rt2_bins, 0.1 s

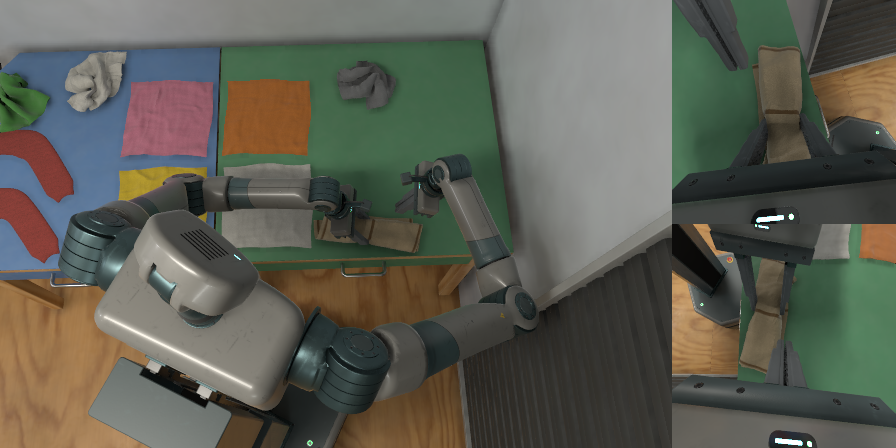R 563 -180 910, -12 32 -94, 94 35 0, 3. L 487 -111 842, 15 -39 -91, -93 -36 0, 56. Base. Camera -28 -256 2357, 31 14 -94, 42 -91 1

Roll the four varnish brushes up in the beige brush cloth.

0 126 134 121 128 128 128 251 127 128 128 128 128 128 113 128 128 128
